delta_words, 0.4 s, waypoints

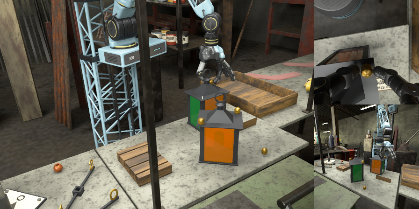R 232 508 1328, 0 100 0, 95 0 31, 25, tips 0 -26 176, 30 108 170, 0 23 178, -30 105 171. Base. Camera 1486, -3 42 90, 100 6 0

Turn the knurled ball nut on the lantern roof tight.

R right 1 ccw 15 close 22t500513496i500507495m500480493r500509494 B500500500
